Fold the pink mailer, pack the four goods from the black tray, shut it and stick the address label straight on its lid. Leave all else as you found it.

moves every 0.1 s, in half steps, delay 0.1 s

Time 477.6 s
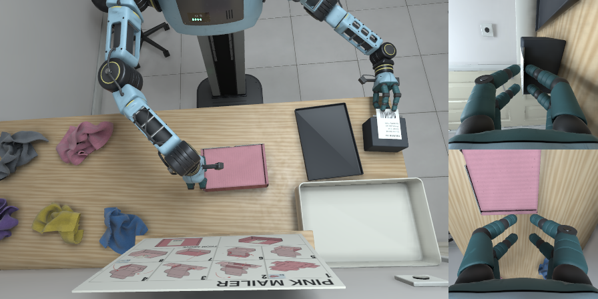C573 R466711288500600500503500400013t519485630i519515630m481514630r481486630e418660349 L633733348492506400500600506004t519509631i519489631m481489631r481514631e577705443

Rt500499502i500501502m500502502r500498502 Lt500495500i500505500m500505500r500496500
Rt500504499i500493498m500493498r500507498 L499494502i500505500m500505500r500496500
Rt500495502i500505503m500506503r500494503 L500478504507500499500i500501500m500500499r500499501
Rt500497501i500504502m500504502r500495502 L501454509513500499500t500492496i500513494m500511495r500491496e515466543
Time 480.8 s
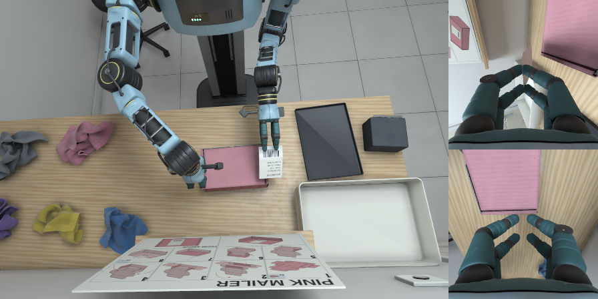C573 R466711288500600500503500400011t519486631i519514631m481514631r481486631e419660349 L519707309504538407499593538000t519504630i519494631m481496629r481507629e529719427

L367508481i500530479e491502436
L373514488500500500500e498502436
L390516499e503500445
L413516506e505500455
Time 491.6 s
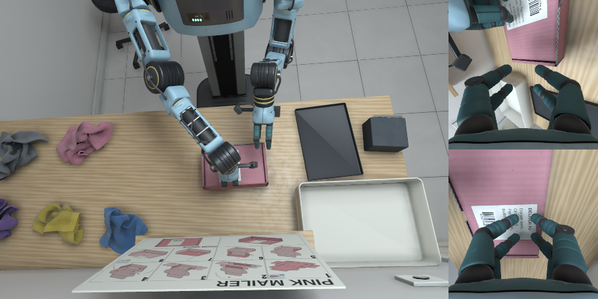C573 R490725293500600500504500400018t519486631i519519633m481521634r481486631e443673355 L523708314499582443519556581035t519526631i519474631m481474631r481526631e538717398

R492494540i500495498 L536476486526520495500e654440407
R495498533 L538486492526516495500e685426421
R499500530i500498499m500498499 L545494495528512494500e654424439
R499500530 L545494496527512496500e595434456
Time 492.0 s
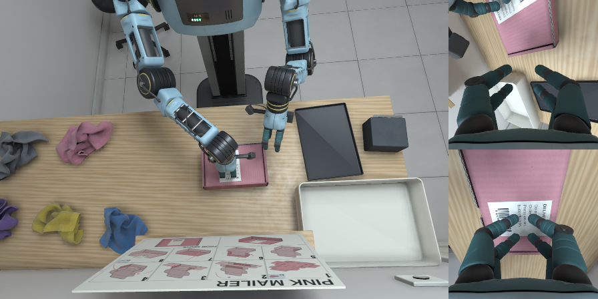C573 R489725298500600499504499400013t519486631i519515632m481515632r481486631e438678355 L528705312497589454528545585035t519526631i519474631m481474631r481526631e555710386

R496506537 L548486489533518494500e583420449
R492514546 L564476480545528490500e594384439
R495528543 L579472476554532489500e593360434
R497538529 L584470473555532492500e574356444
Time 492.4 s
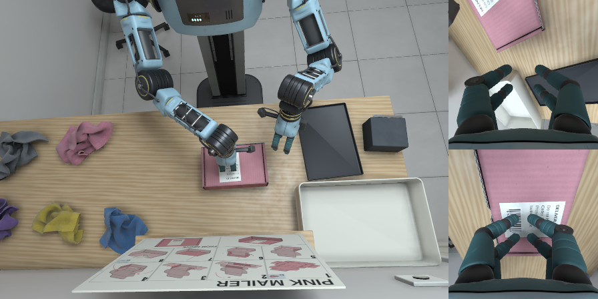C573 R489726304500600500504500400012t519486631i519514631m481514631r481486631e434682356 L537704310498596474541525588035t519526631i519474631m481474631r481526631e572697378

R498534514 L570476481545524495500e547384459
R498522506 L550480488532518496500e525416471
L528488494e511452483
hold
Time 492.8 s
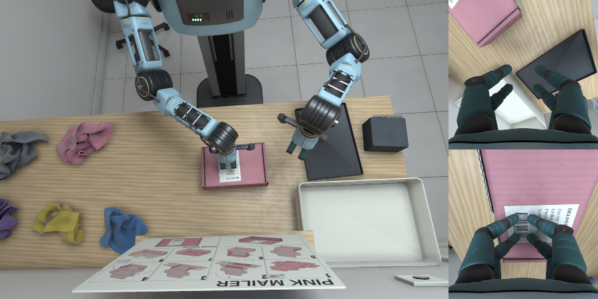C573 R489730306500600499504499400012t519486631i519514631m481514631r481486631e433686358 L548700308500600499554501584035t519526631i519474631m481474631r481526631e582675370

hold
L500500500500500500500
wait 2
Ri500500501
hold
L497498503
Rm500501501
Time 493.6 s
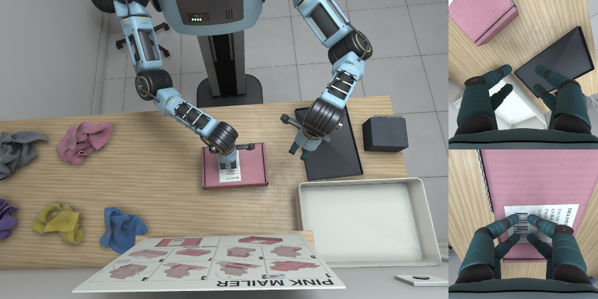C573 R489730306500600499504499400012t519486631i519514631m481514631r481486631e433686358 L549700307500600500554500584035t519526631i519474631m481474631r481526631e582674369

hold
Rm500501502
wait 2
R494476504t500493500i500508501m500509501r500492500 Lt500507500i500493500m500493500r500507500
R488440504t500481500i500523500m500524500r500480500 L497498501t500515500i500485500m500485500r500514500
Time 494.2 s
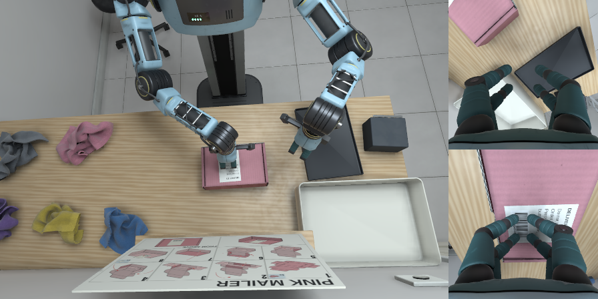C573 R489729307500600500504500400014t519485631i519515631m481515632r481485631e433686358 L549700307500600500554500584037t519527631i519474631m481473631r481527631e582674369

R460406499t500475500i500531499m500533499r500474500e467472480 Lm500486500r500514500
R425394498i500522499m500522499e436458472
R389408496i500511499m500510499e395450473
R365426493i500502500e371438478
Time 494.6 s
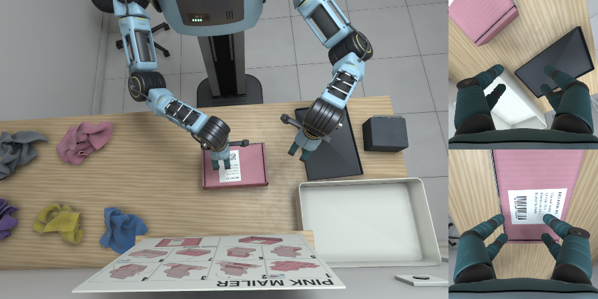C573 R480715306500600499504499400064t519461631i519541631m481542631r481461631e423681355 L549700307500600500554500584064t519540631i519460631m481460631r481540631e582674369

R350440491m500499500e358428488
R348446491e359418502
R352450492e369416514
R360452495e391434523
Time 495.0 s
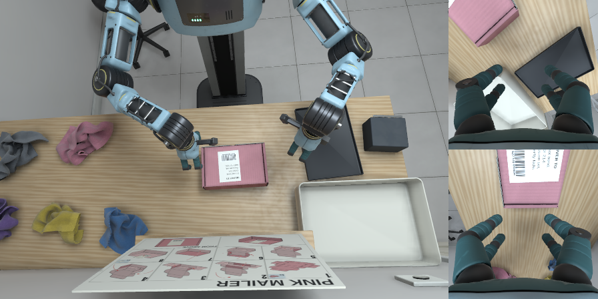C573 R459707304500600499504499400065t519460631i519541631m481541631r481460631e406672353 L549700307500600500554500584065t519540631i519460631m481460631r481540631e582674369

R379460496e419456525
R405468496
R439480497
hold
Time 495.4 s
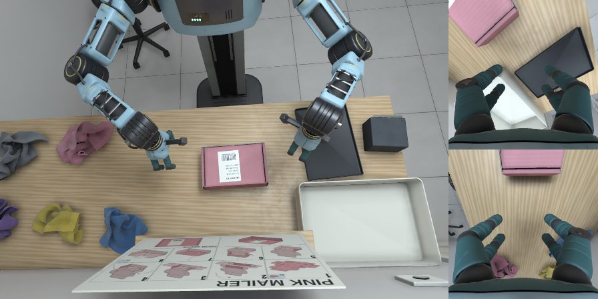C573 R439700303501600500504500400065t519460631i519541631m481541631r481460631e389663358 L548700307500600500554500584065t519540631i519460631m481460631r481540631e582674369

L501500503
hold
R499498504
hold
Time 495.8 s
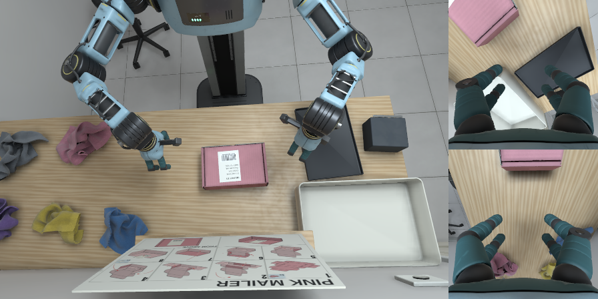C573 R438700303500600500504500400065t519460631i519541631m481541631r481460631e388663358 L549700307500600500554500584065t519540631i519460631m481460631r481540631e582674370

hold
hold
hold
hold
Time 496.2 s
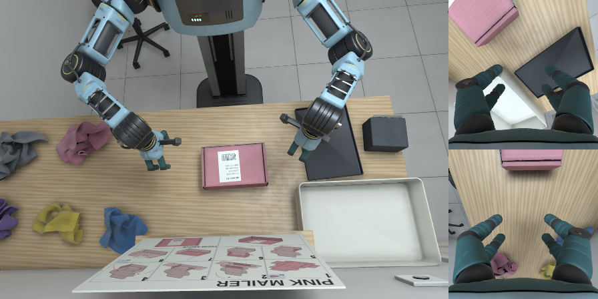C573 R438700303500600500504500400065t519460631i519541631m481541631r481460631e388663358 L549700307500600500554500584065t519540631i519460631m481460631r481540631e582674370

L501498503
hold
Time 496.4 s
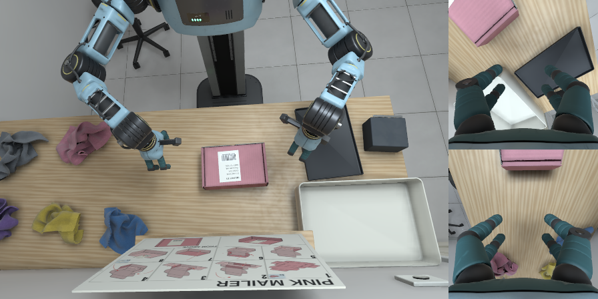C573 R438700303500600500504500400065t519460631i519541631m481541631r481460631e388663358 L549700307500600500554500584065t519540631i519460631m481460631r481540631e582674370

hold
hold
hold
hold
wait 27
done
